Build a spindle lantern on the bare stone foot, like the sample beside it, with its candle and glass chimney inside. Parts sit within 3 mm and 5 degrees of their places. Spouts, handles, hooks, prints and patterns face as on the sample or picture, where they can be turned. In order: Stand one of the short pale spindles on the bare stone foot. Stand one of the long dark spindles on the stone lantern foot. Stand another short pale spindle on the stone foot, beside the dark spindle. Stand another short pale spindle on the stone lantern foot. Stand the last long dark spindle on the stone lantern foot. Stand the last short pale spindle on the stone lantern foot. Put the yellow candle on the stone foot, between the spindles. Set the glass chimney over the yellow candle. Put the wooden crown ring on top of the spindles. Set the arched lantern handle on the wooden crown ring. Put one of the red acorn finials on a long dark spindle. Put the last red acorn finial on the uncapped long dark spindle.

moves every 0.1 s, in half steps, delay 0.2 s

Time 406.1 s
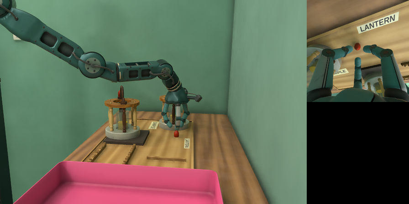C512 R521583522500600500417500444032t500476652i521512652m479512652e444519493

R500528500
R500530500
R500526500
R500522500
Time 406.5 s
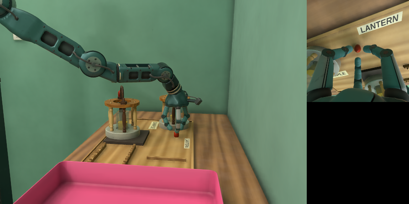C512 R521588522500600500417500444032t500476652i521512652m479512652e445518493

hold
R500504500
hold
Rt500503500i499499500m502499500
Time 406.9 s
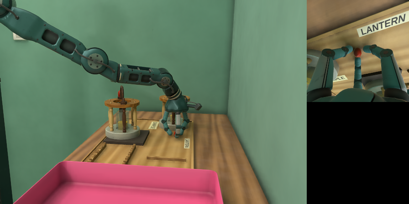C512 R521591522500600500417500444032t500476652i521512652m479512652e446516494

Rt500505500i497498500m503498500
Rt500505500
Rt500505500i497498500m504498500
Rt500505500i497498500m504498500
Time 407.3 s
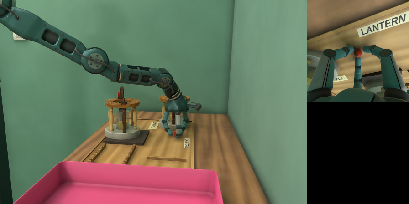C512 R521591522500600500417500444026t500480652i519511652m481511652e446516494

Rt500505500i497498500
Rt500505500i497498500m504498500
Rt500505500i496498500m504498500
Rt500499500i501500500m504498500
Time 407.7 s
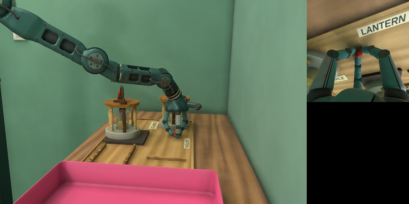C512 R521591522500600500417500444018t500485653i517510652m484509652e446516494

R500500500t500510495i488493494m511493494
Rt500520488i476486484m523487484
Rt500524485i471483479m527485479
Rt500518489i476486484m521488485
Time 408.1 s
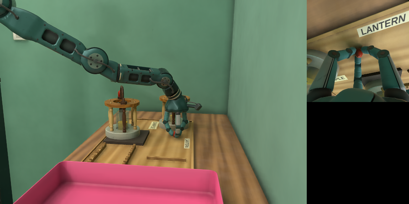C512 R521591522500600500417500444014t500487652i516509652m487507652e446516494

Rt500517490m520489486
Rm520489487
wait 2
R500494500e504488501
R500482500e504476501
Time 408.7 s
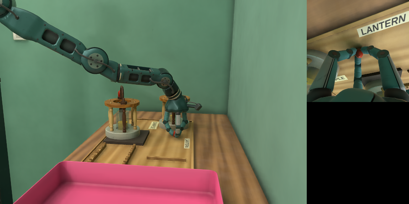C512 R521591522500600500417500444013t500488651i516509652m488507651e446516494

R500468500e502466501
R498464499e500462500
R498470499e500468500
R498486499e504486501
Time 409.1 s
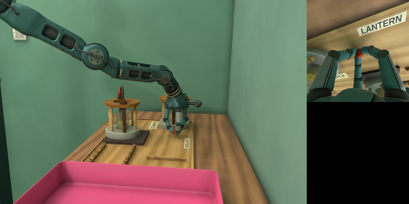C512 R522586522500600500417500444013t500488651i516509652m488507651e446509494

R500498500e502498499
Re502502499
hold
hold
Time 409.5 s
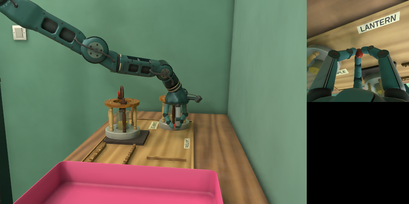C512 R521584522500600500417500444013t500488651i516509652m488507651e446507494

R497484497i476485484m520490487
R493466496i476485484m520490487
R482452491502498501500i476485484m521490487
R471442486t501518490i475484482m522489486
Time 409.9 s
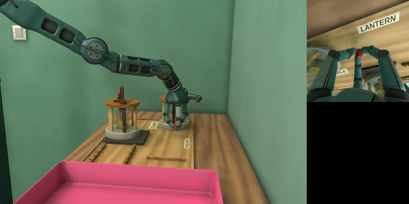C512 R521581522500600500417500444013t500488651i516509652m488507651e444511493

R457436483499498502500t501521488i472482479m525487483
R442430479t501523486i469481476m528486480
R432428474499498502500t501524485i468480474m529485478
R427430473499498502500t501524485i468480474m529485478
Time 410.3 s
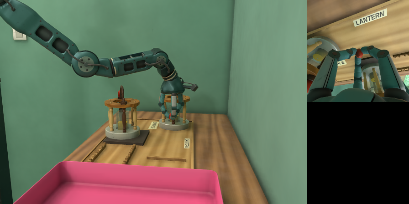C512 R514568519500600500418501443013t500488651i515509652m488507651e435522490

R424436474499496502500t501524485i468480474m529485478
R420440473t501524485i468480474m529485478
R418444472t501524485i468480474m529486478
R413448475499498502500t501524485i468480474m529486478
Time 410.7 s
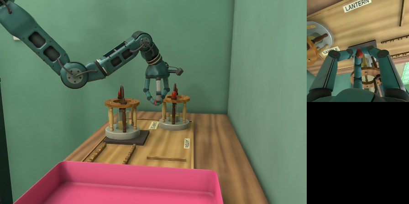C512 R497553513501600500419501441012t500488651i515509652m488507651e427530487

R412460479499496502500t501524485i468480474m529486478
R415476484499496504500t501524485i468480474m529486478
R432494491t501524485i468480474m529486478
R457510499t501524485i468480474m529486479
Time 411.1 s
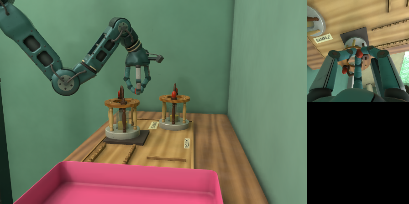C512 R478543508501600501420501440012t500488651i515509652m488507651e420535485

R479514503499498502500t501524485i468480474m529486479
R493508502t501524485i468480474m529486479
Rt501524485i468480474m529486479
R500500500t501524485i468480474m529486479
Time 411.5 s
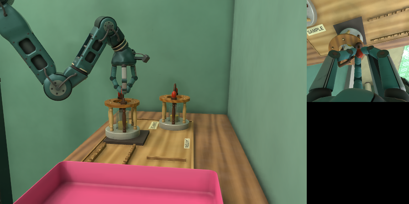C512 R470545508500600500421500439012t500488651i515509652m488507651e415538484

Rt501524485i468480474m529486479
Rt501524485i468480474m529486479
Rt501524485i468480474m529486479
Rt501524485i468479474m529487479
Rt501524485i468479473m529487479
Rt501524485i468479473m529487479
Rt501524485i468479473m529487479
R500504500t501524485i468479473m529487479
R499512502t501524485i468479474m529487479
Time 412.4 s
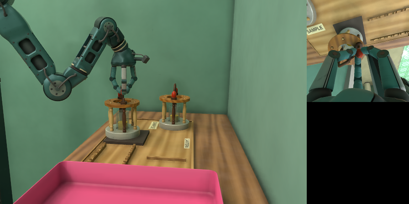C512 R470545508500600500421500439012t500488651i515509651m488507651e416538484

R501518502t501524485i468479473m529487479
R501518502t501524485i468479473m529487479
R500518500t501524485i468479473m529487479
R500518500t501524485i468479473m529487479
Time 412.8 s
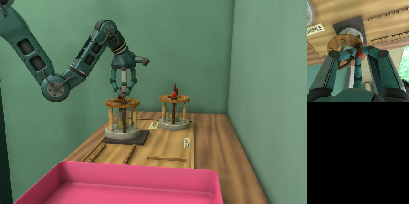C512 R470548509500600500421500439012t500488651i515509651m488507651e414539484

R500518500t501523485i469480474m528487479
R498520499t501523485i469480474m528487480
R498522499t501523485i469480474m528487480
R500522500498500499500t501523485i469480474m528487480
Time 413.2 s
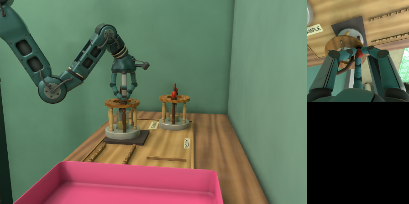C512 R470551508500600500421500439012t500488651i515509651m488507651e411540483

R500522500t501523486i469480475m528487480
Rt500524485i469482478m529483478
hold
hold
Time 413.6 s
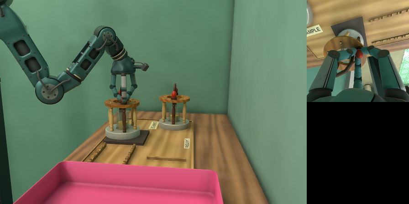C512 R470552508502600500421501439012t500488651i515509651m488507650e410541483

R500510500
R498502499t500518490i475486485m522487485
R500502500t500507497i491495496m508495496
Rt500499500i500500499m499500500
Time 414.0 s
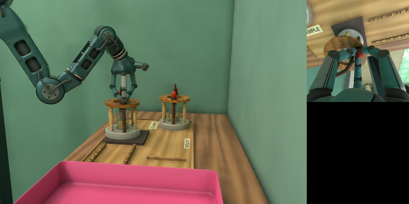C512 R470552508501600499421500439012t500488651i516509651m488507651e411541483

Ri501500500
Rt500499499i501500499m499501499
Rt500498499i501501499m499501499
Rt500492500i505503500m495503500
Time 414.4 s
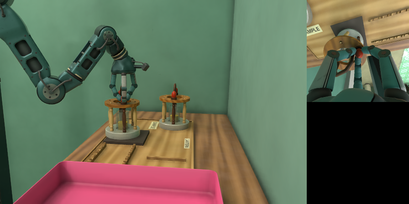C512 R470552508501600499421500439017t500486651i517510651m486508651e411540483

Rt500489501i507504501m493504501
Rt500492502m494504502
Rt500496501i502501501
Ri499499501
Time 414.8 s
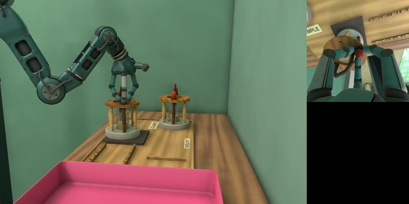C512 R470552508500600499421500439032t500476652i523513652m480511651e410541483

hold
hold
R500486500502500494500i499499500
R498472499503500488500
R494456498505500483500
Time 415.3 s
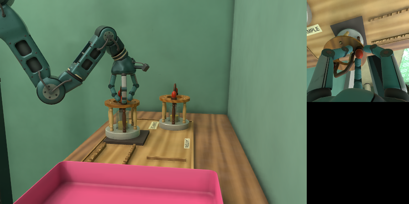C512 R470552508501600500421500439033t500475652i522513652m479512652e410541483

R490444497506500479500
R483438495509500475500
R477440494509500475500
R477454492505500481500
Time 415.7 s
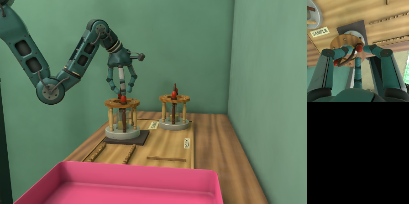C512 R469541508515599503422514439033t500475652i522513652m479512652e409541483

R483472494504500486500
R492488498
R500496500
hold
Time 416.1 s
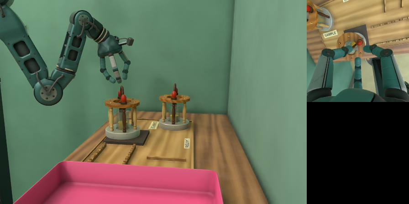C512 R465532507529595508425528440033t500475652i522513652m479512652e408542483

hold
hold
hold
hold
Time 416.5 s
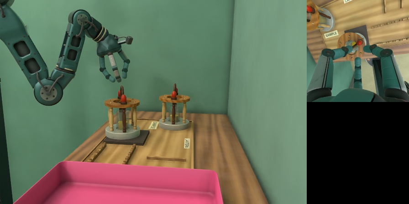C512 R465532507529596507425527440033t500475652i522513652m479512652e408542483

hold
hold
hold
hold
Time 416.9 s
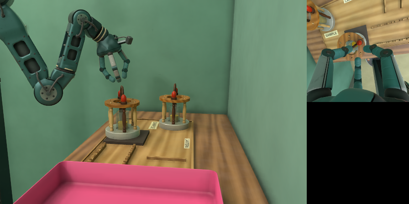C512 R465532507529596507425527440033t500475652i522513652m479512652e408542483

hold
hold
hold
hold
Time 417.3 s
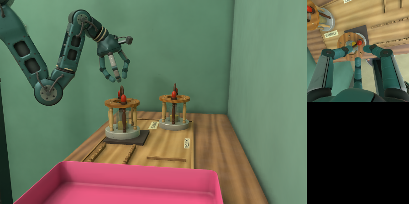C512 R465532507529596507425527440033t500475652i522513652m479512652e408542483

done
